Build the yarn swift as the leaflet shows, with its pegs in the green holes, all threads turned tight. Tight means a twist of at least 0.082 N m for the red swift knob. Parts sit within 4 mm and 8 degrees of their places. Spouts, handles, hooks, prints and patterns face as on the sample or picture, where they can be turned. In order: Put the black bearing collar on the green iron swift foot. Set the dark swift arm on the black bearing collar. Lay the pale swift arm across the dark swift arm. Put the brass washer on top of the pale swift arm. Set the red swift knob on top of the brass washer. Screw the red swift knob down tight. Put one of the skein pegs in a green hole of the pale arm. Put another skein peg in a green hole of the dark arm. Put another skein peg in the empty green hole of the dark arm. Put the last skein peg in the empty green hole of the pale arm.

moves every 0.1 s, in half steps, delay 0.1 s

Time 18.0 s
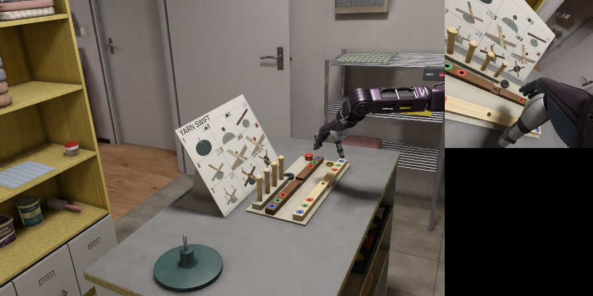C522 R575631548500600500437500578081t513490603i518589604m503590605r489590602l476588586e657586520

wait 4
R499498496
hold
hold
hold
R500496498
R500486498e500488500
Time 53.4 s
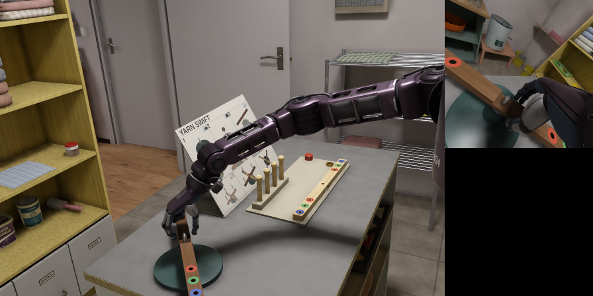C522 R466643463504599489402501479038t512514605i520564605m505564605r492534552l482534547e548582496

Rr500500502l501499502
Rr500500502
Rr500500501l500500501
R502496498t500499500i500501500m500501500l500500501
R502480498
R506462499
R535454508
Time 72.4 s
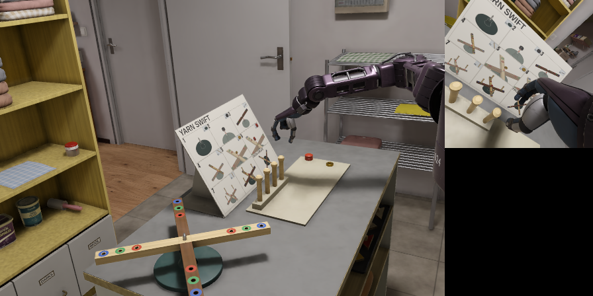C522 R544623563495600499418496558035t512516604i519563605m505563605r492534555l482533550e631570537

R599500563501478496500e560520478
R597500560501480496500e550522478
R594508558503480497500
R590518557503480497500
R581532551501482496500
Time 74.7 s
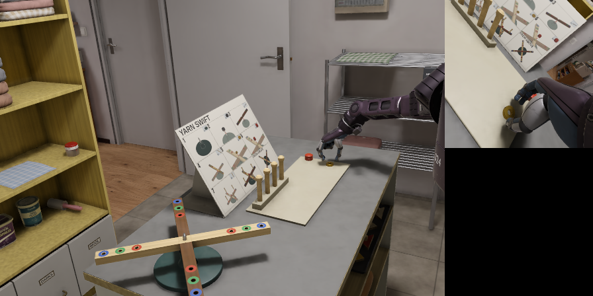C522 R586656591499600500405499531035t512516604i519563605m505563605r492534555l482533550e639591530

hold
hold
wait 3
R498510500
R500520500502500498500
R500526500e480528496
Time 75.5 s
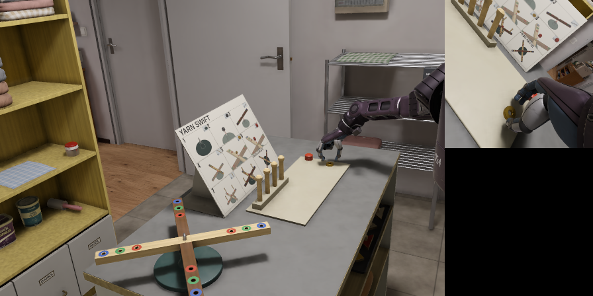C522 R586657591499600500405499531035t512516604i519563605m505563605r492534555l482533550e639592530

R498524498e481528494
R497516495
R499506496
hold
R500502498
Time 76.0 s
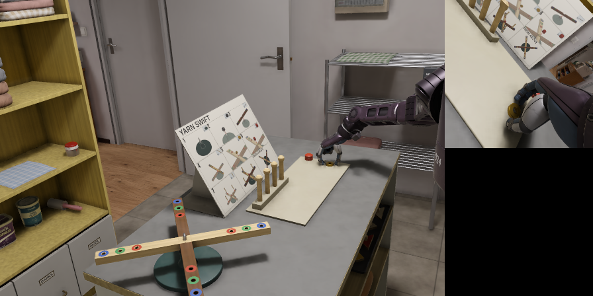C522 R586661591500600501405499531035t512516604i519563605m505563605r492534555l482533550e636596529

hold
Rt501500500
Rt500504500i500496500m500495500
R500500498
Ri500496500m500495500
R498500498t500504500i500496500m500495500
Rt500504500i500496500m500495500
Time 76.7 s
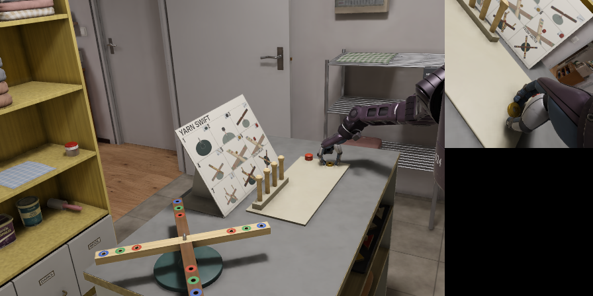C522 R586661591500600501405499531029t513517604i519559605m505558605r492534555l482533550e636596529

Rt500499500i500496500m500495500
Rt500499500i500496500m500495500
Ri500496500m500495500
Ri500496500m501500500
Ri500496500m500501500
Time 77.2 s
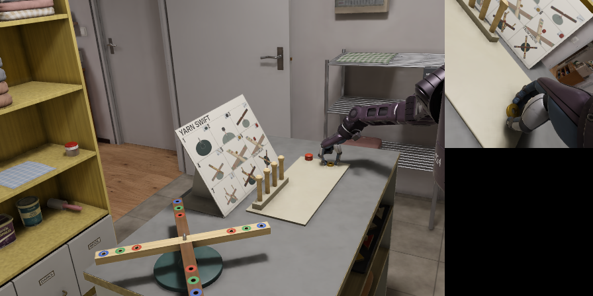C522 R586661591500600501405499531023t513517604i520554605m505552606r492534555l482533550e636596529

Rt500503500i501500500m500499499
Rt501507499i500498499m500495498r500500499
Rt501512498i499496499m500493498r500500497l500500498
Ri499495498
Rt501512498
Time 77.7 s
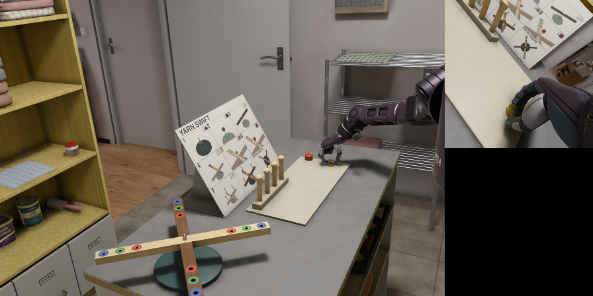C522 R586661591500600501405499531022t513518604i520552605m505551605r492534554l482533549e636596529

R498490498r500500498l501500498e500506498
R499470496r500500498e511504496
R487450485i499495499r500500498l501500498e526494495
R469434462
R449432442r500500498l500500498
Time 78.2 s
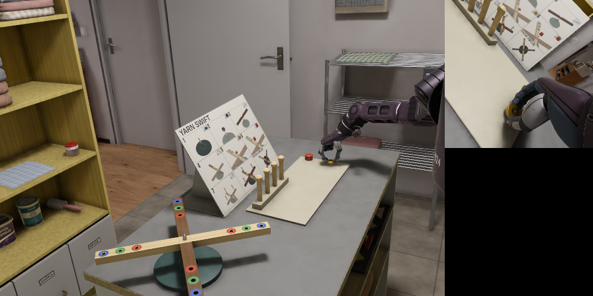C522 R586656591500600501405499531021t513518605i520552605m505551605r492534551l483533546e639596528

R435438424
R424450416
R421456411r500501498l500501498
R419460410
R419460410
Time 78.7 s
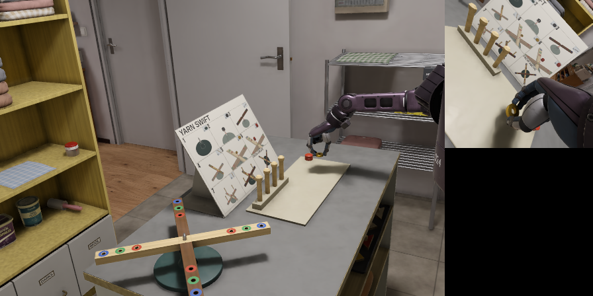C522 R570642573500600502405499531021t513518605i520552605m505551605r492534549l482534544e646588528

R420462409
R420462409e463486518
R421464411r500501500l500501500e456474523
R421464413e442450530
R419466410e429432533
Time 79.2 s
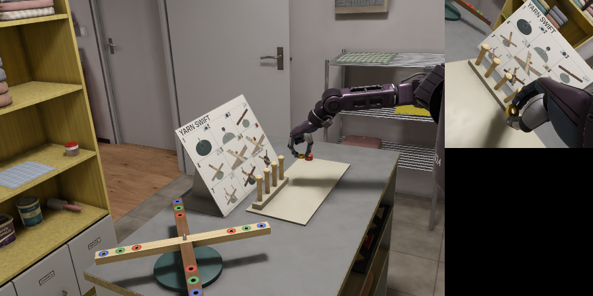C522 R551633552500600501405499531021t513518605i520552605m505551605r492535547l482535543e639583533

R418470408e413428530
R418472408e405434524
R418476406
R420478407
R420478407
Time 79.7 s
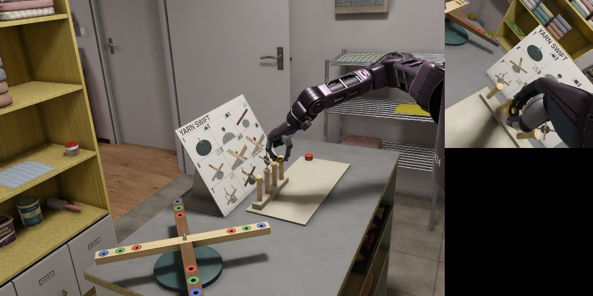C522 R532626530500600501405500531021t513518605i520552605m505551605r492535547l482535543e618567539

R418480406
R418484406
R420486409
R420488409
R420490407
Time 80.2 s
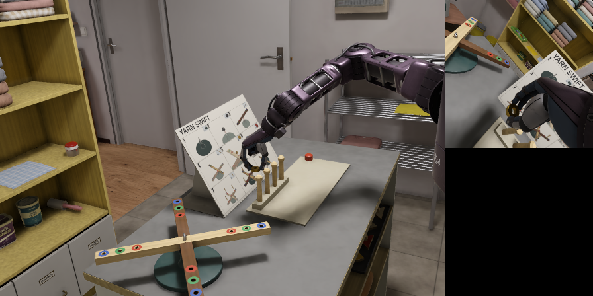C522 R512622508500600501405500531021t513518605i520552605m505551605r492535547l482535543e590558535

R420492407
R418496406
R420498407
R420498407
R422498407
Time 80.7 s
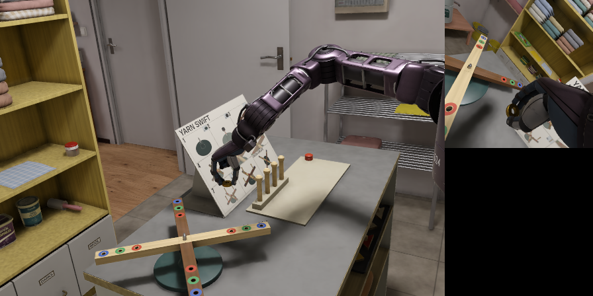C522 R492621486500600501405500531021t513518605i520552605m505551605r492535547l482535543e564556520

R423500411e424504407
R427504414
R432510419
R440518427
R453526444
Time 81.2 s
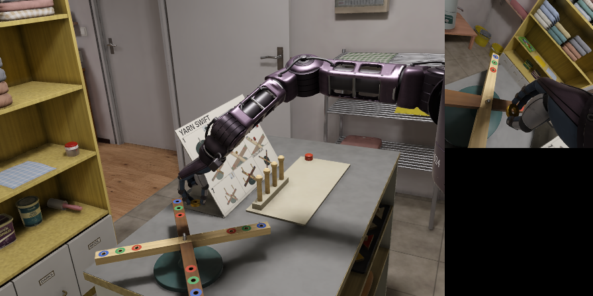C522 R473622464500600501405500531021t513518605i520552605m505551605r492535547l482535543e547558498

R469534464
R485534482
R495522493
R500510498502500500500
R502502498
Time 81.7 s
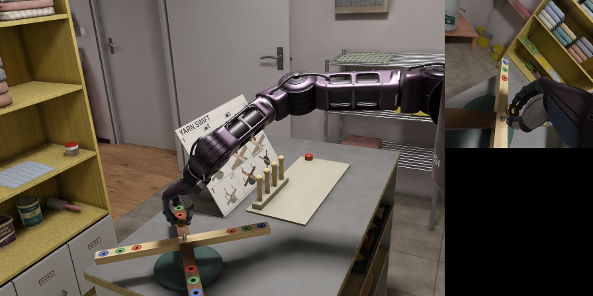C522 R465629456500600501405500531021t513518605i520552605m505551605r492535547l482535543e542565486

hold
hold
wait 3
R504498499
hold
R504498499
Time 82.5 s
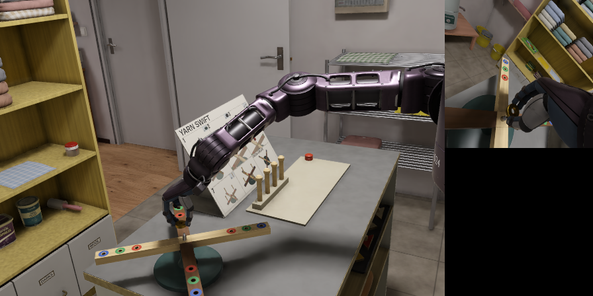C522 R466630456500600502405500531021t513518605i520552605m505551605r492535547l482535543e541565486

hold
R502498498
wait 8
R504514501
R505530503
R507538506502500498500
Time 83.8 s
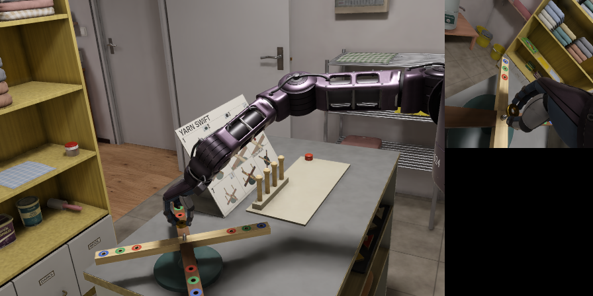C522 R466630456500600502405500531021t513518605i520552605m505551605r492535547l482535543e542566486

R503532503
R502526498e500510492
R502518498t502512497m499494497r499501499
R502508498
hold
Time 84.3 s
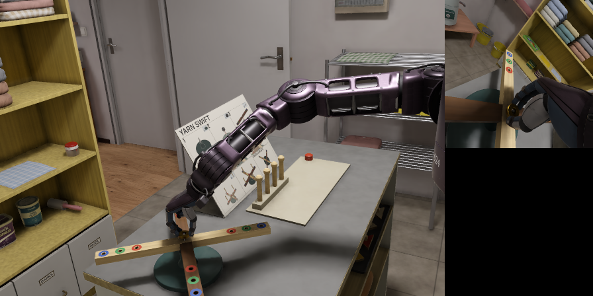C522 R466638457501600503405500531021t513518605i520552605m505551605r492536547l482535543e541570485

hold
R503504497
R503508497
R502508498t500511498
hold
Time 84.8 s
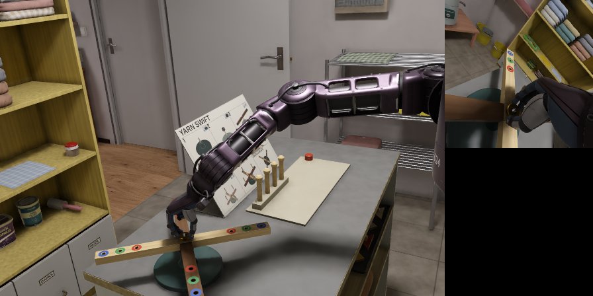C522 R467640457501600503405500531020t514519604i520552605m505550605r491536547l482535543e541570485

hold
hold
Rt500506499i499497499m500497499
Rt500500499i500499500m500499500
Rt500498500i500502500m500502500
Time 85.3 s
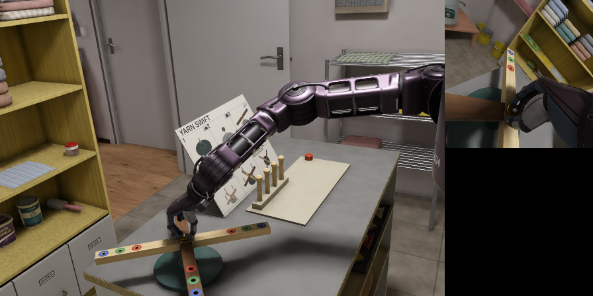C522 R467640457501600503405500531021t514518605i520552605m505550605r491536547l482535543e542571485

Rt500496500i500504500m500504500
R503498497
Rt500498500i500504500m500504500
Rt500503500i500504500m500506500r500500501l500500502
Rt499504500r500498505l500498504
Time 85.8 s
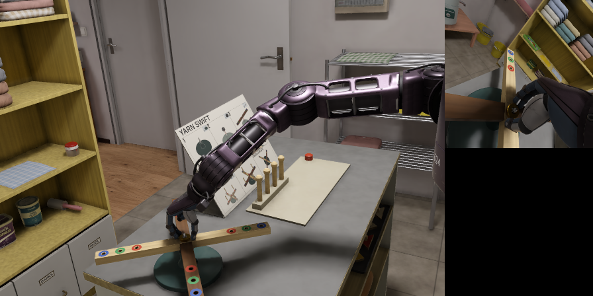C522 R467640457501600503405500531029t514514604i520557605m505555605r491536547l482535543e541571485

Rt499504500m501503500r500499504l501497504
Rr500498506l501498504
Rl501499503
hold
hold
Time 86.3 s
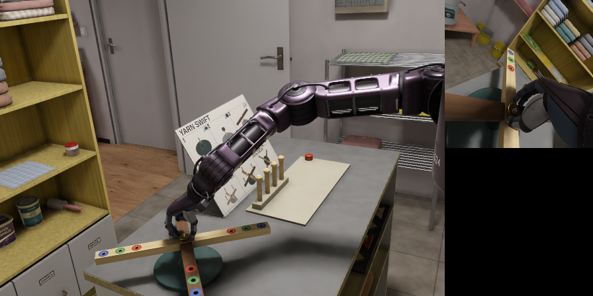C522 R467640457501600503405500531029t513518604i520560605m506559605r491533554l482532549e541571485

R500478498t500493500i500508500m500509500r500500501
R503454503l500500501
R515434526500506500500
R531430554500514502500r500500501
R545446582500520502500
R554464600500524500500e541462581
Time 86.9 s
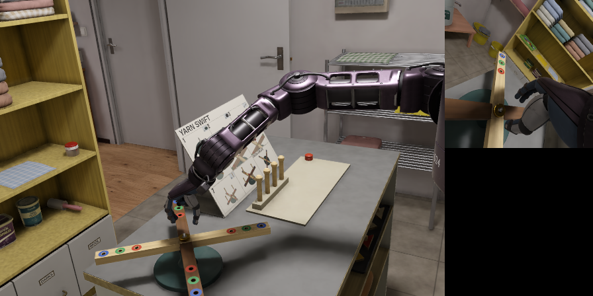C522 R469630462500600502406500535044t513512604i520567605m506568605r491533555l482532550e544564492

R556484609500526500500e546472578
R556492607500526500500
R558496607500526500500
R558496609500528500500
R558498609500528500500
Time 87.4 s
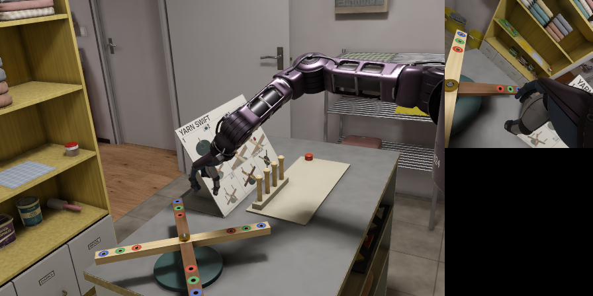C522 R482625488500600502416499554044t513511604i520567605m506568605r491533555l482532550e556559511

R556500609500526500500e561494557
R556500609500526500500
R558498607500526500500
R560498610500528498500
R558498609500528500500
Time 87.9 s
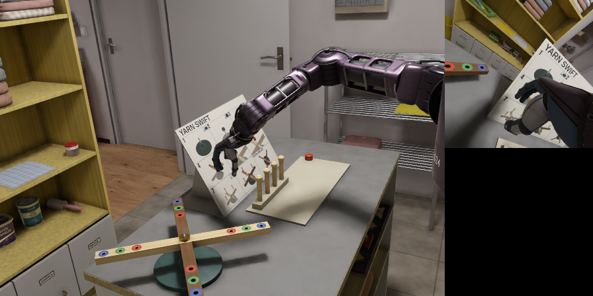C522 R496625515500600501430499571044t513511604i520567605m506568605r491533555l482532550e571559525

R558500607500526500500
R558500607500526500500e563506530
R561502606502524500500e560502526
R563504604502524500500
R567508603500522500500
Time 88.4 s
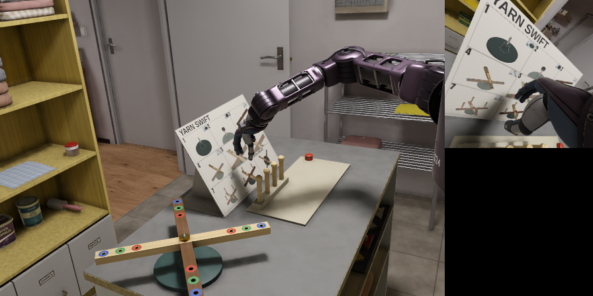C522 R510625542500600501448499585044t513511604i520567605m506568605r491533555l482532550e587560534

R570508601500522500500
R573512598500520500500
R575514596500520500500
R578518593500518500500
R580520591502516500500
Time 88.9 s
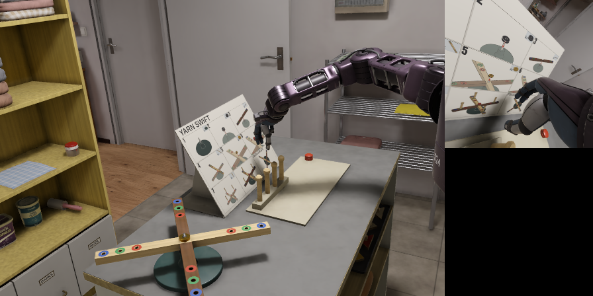C522 R527628567500600500464500593044t513511604i520567605m506568605r491533555l482532550e601563538

R583524586502512500500
R584526584500512500500
R589528579500510500500
R590532575500508500500
R589536569500506500500
